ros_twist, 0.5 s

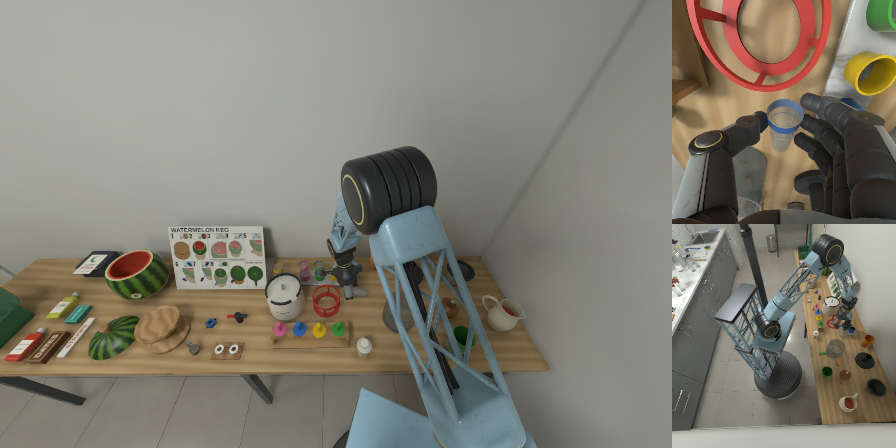R 547 386 80, 6 -12 -99, 91 41 0, 39, tips 0 -31 176, 30 29 177, 0 31 179, -30 26 177. Base. Head 22 41. Camera 19 235 933, 70 28 -66, 37 -93 0

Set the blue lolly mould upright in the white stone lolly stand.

twist: {linear: {x: 0.018, y: 0.005, z: 0.065}, angular: {x: 0.56, y: 0.18, z: -0.30}}
gripper: {position: 0.023}
thumb: {thumb_x: 0.000, thumb_y: 0.007, thumb_z: -0.002}
index: {index_x: 0.000, index_y: -0.003, index_z: 0.000}
middle: {middle_x: 0.000, middle_y: -0.004, middle_z: -0.001}
ring: {ring_x: 0.000, ring_y: -0.003, ring_z: -0.001}
cmd_vel: {linear: {x: 0.000, y: 0.000}, angular: {z: 0.000}}
head: {pan: 0.00, tilt: 0.00}
